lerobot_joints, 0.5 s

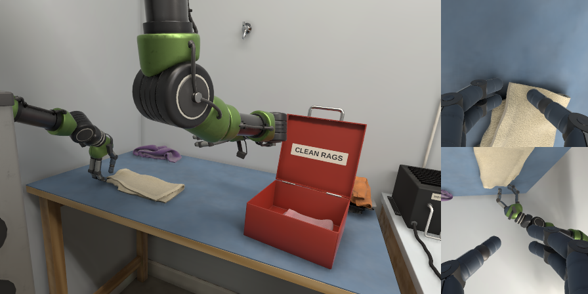R joints 18 0 82 78 -77 163, 460 -110 210, -20 93 -31, -98 -21 0, 34, tips 0 -26 145, 12 25 146, -12 25 146. L joints -1 -20 90 -32 -17 -150, 423 252 28, 26 13 -96, 96 7 27, 30, tips 0 24 145, 12 -23 146, -12 -23 146. Torso joints 798. Base. Camera -257 -481 397, 89 38 -25, 41 -91 7
{"right_j1.pos": 17.6, "right_j2.pos": 0.0, "right_j3.pos": 81.8, "right_j4.pos": 77.9, "right_j5.pos": -76.8, "right_j6.pos": 163.0, "right_grip.pos": 27, "right_thumb_x.pos": 0.0, "right_thumb_y.pos": -25.8, "right_thumb_z.pos": 145.0, "right_index_x.pos": 11.5, "right_index_y.pos": 24.9, "right_index_z.pos": 146.4, "right_middle_x.pos": -11.5, "right_middle_y.pos": 25.1, "right_middle_z.pos": 146.2, "left_j1.pos": -0.6, "left_j2.pos": -20.2, "left_j3.pos": 90.3, "left_j4.pos": -31.9, "left_j5.pos": -16.8, "left_j6.pos": -150.3, "left_grip.pos": 24, "left_thumb_x.pos": 0.0, "left_thumb_y.pos": 24.3, "left_thumb_z.pos": 144.9, "left_index_x.pos": 11.5, "left_index_y.pos": -23.0, "left_index_z.pos": 146.2, "left_middle_x.pos": -11.5, "left_middle_y.pos": -22.9, "left_middle_z.pos": 146.3, "t1.pos": 797.8, "forward.pos": 0.0, "left.pos": 0.0, "turn_left.pos": 0.0}

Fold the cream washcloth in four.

{"right_j1.pos": 17.6, "right_j2.pos": 0.0, "right_j3.pos": 81.8, "right_j4.pos": 77.9, "right_j5.pos": -76.8, "right_j6.pos": 163.0, "right_grip.pos": 27, "right_thumb_x.pos": 0.0, "right_thumb_y.pos": -26.4, "right_thumb_z.pos": 144.8, "right_index_x.pos": 11.5, "right_index_y.pos": 25.7, "right_index_z.pos": 146.4, "right_middle_x.pos": -11.5, "right_middle_y.pos": 25.2, "right_middle_z.pos": 146.2, "left_j1.pos": 0.3, "left_j2.pos": -19.8, "left_j3.pos": 89.5, "left_j4.pos": -28.9, "left_j5.pos": -15.7, "left_j6.pos": -153.5, "left_grip.pos": 19, "left_thumb_x.pos": 0.0, "left_thumb_y.pos": 21.3, "left_thumb_z.pos": 144.9, "left_index_x.pos": 11.5, "left_index_y.pos": -19.5, "left_index_z.pos": 146.2, "left_middle_x.pos": -11.5, "left_middle_y.pos": -18.9, "left_middle_z.pos": 146.3, "t1.pos": 797.8, "forward.pos": -0.1, "left.pos": 0.1, "turn_left.pos": 0.0}
